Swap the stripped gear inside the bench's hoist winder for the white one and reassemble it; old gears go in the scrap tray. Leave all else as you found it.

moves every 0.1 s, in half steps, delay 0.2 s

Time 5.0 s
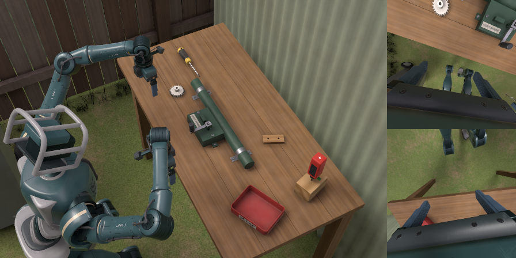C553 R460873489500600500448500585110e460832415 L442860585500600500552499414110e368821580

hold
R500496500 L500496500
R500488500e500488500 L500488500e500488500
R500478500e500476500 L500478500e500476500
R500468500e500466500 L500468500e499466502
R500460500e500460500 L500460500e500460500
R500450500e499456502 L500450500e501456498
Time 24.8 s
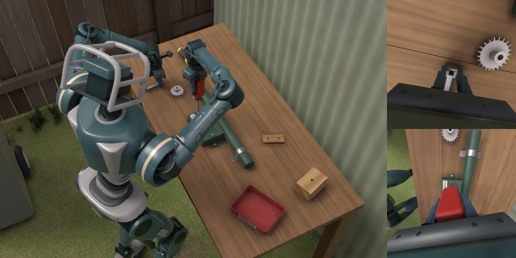C553 R491864584500600500573500568042e519796515 L445915637506600503543500409024e378823621

R498514499
hold
R501516498
hold
hold
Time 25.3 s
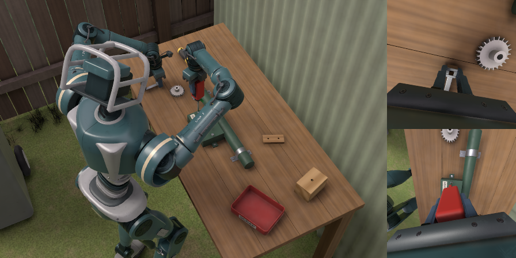C553 R491865584500600500573500568042e519797516 L445915637506600503543500409024e379823621

R500516500
hold
hold
hold
hold
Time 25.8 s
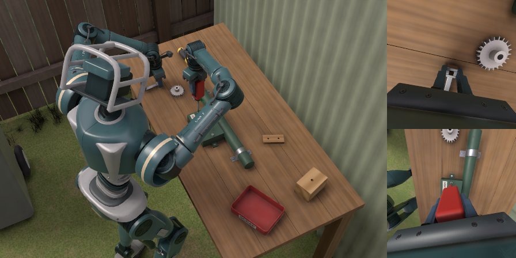C553 R491865584500600500573500568042e519797516 L445915637506600503543500409024e379823621

hold
R501518498
R501518498
hold
R500518500
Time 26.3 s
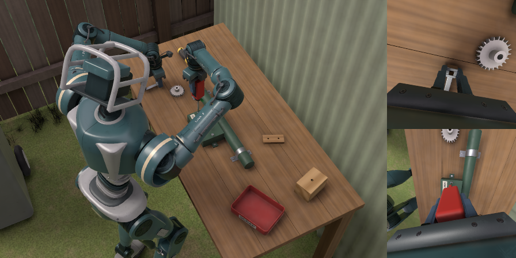C553 R491865584500600500573500568042e519797516 L445915637506600503543500409024e379823621

hold
hold
R501518498
hold
hold
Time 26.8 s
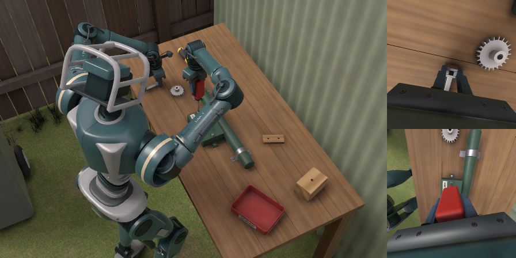C553 R491864584500600500573500568042e519796516 L445915637506600503543500409024e379823621

hold
hold
hold
R500520500
hold
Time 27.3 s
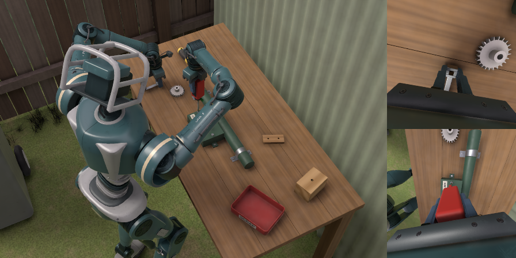C553 R491864584500600500573500568042e519796515 L445915637506600503543500409024e379823621

hold
R501518498
hold
hold
hold
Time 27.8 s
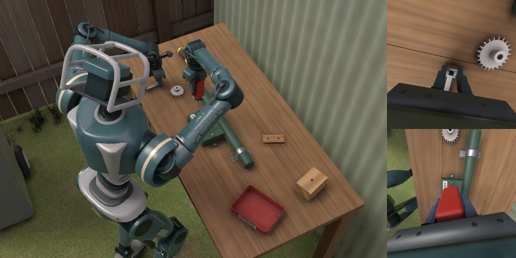C553 R491864584500600500573500568042e519796516 L445915637506600503543500409024e379823621

hold
hold
hold
hold
hold
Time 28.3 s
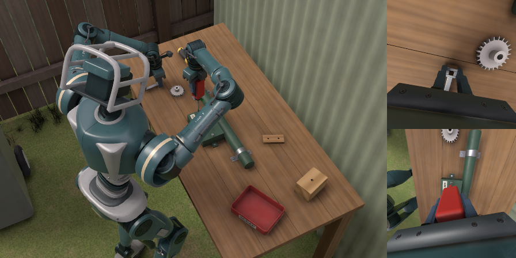C553 R491864584500600500573500568042e519796516 L445915637506600503543500409024e379823621

hold
hold
hold
hold
hold
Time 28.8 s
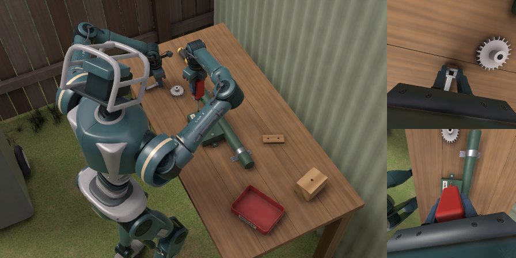C553 R491864584500600500573500568042e519796516 L445915637506600503543500409024e379823621

L502502501500502500528
hold
hold
hold
hold
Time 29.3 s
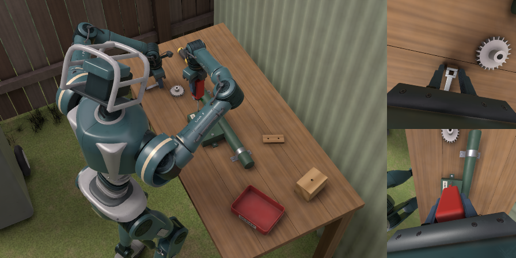C553 R491864584500600500573500568042e519796516 L445915637507600503542500409040e379823621

hold
R501510498 L500498500
R501488498 L500488500
R508464493 L500476500
R523442479 L500464500
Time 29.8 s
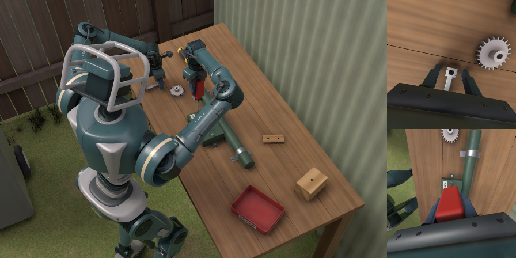C553 R491864584500600500573500568042e519796515 L445915637506600503542500409052e378823621

R544444461 L507456490
R568464446 L527454467
R580482435e544488423 L546456445499500502500
R584492430e542494419 L558464429
R582496429e540502420 L561472421498498503500e562476496
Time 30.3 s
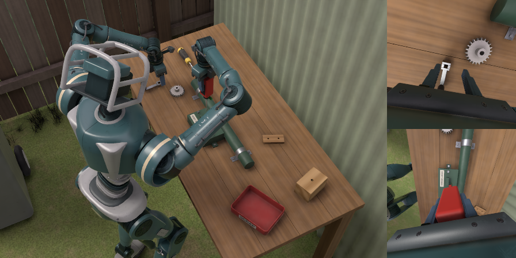C553 R503853575500600500573500568042e524792506 L449904632507600503542500409052e377818621

R584498430e536508422 L562476419
R583496432e530510423 L564476420499500502500
R583496432e524512423 L565476419499500502500
R581496431e519512427 L564476420499500504500
R581498431 L564476420
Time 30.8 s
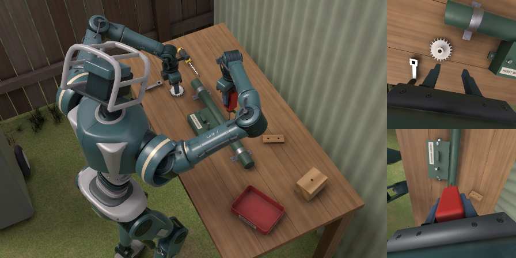C553 R526852556500600500573500568042e535793483 L467896611504600502543500409052e393813620

R583496432 L564476420499500502500
R584496430 L564476420
R584496430 L564478420499500502500
R581498431e501512448 L565480419498500503500
R583496432 L560486425
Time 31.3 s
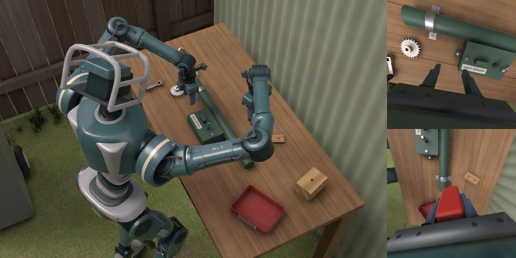C553 R548852537500600500573500568042e539797464 L484890589502600501543500410052e414810613

R583494432 L548498439
R583496432 L534512458500500500500
R582496434498500499500 L517522480
R580496432 L505522496
R581496431 L499512502
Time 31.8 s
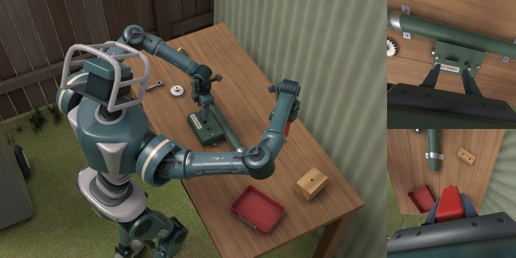C553 R571851518500600500573500568042e539802451 L498889573500600500543500410052e431811602

R583496432e499502494
R583498432e500500503
R575502439e503502510
R560512450
R542518467
